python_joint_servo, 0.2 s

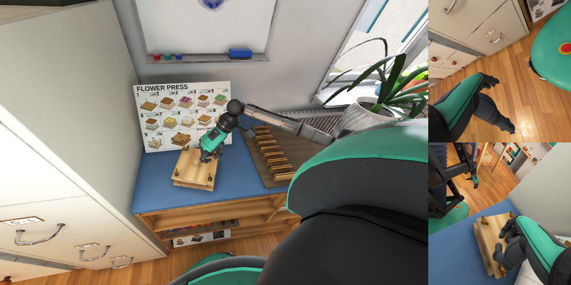R joints 27 61 -32 102 96 -76 -67, 403 -252 891, -2 -2 -100, 2 100 -2, 3, tips 18 34 107, 19 60 108, 6 43 74, -10 40 66, -21 39 60. L joints -15 39 -54 58 -43 -21 99, 50 374 457, -34 19 -92, -94 -2 34, 96, tips 15 12 123, 21 -106 124, 4 -106 125, -13 -107 122, -28 -104 102. Torso joints 310. Base. Head -33 43. Camera 96 -45 1368, 58 -40 -72, -54 -84 3
right.servo_j([0.463, 1.068, -0.551, 1.781, 1.674, -1.323, -1.171])
right.gripper.move(0.003)
right.move_thumb(0.018, 0.034, 0.107)
right.move_index(0.019, 0.060, 0.108)
right.move_middle(0.006, 0.043, 0.074)
right.move_ring(-0.010, 0.040, 0.066)
right.move_little(-0.021, 0.039, 0.060)
left.servo_j([-0.270, 0.682, -0.934, 1.006, -0.756, -0.365, 1.733])
left.gripper.move(0.096)
left.move_thumb(0.015, 0.012, 0.123)
left.move_index(0.021, -0.106, 0.124)
left.move_middle(0.004, -0.106, 0.125)
left.move_ring(-0.013, -0.107, 0.122)
left.move_little(-0.028, -0.104, 0.102)
torso.move(0.310)
base.move(0.000, 0.000, 0.000)
head.move(-0.571, 0.746)

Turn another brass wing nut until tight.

right.servo_j([0.562, 0.997, -0.598, 1.684, 1.669, -1.475, -1.321])
right.move_thumb(0.018, 0.033, 0.106)
right.move_index(0.018, 0.060, 0.107)
right.move_middle(0.006, 0.043, 0.075)
right.move_little(-0.021, 0.039, 0.059)
left.servo_j([-0.270, 0.682, -0.933, 1.005, -0.757, -0.365, 1.733])
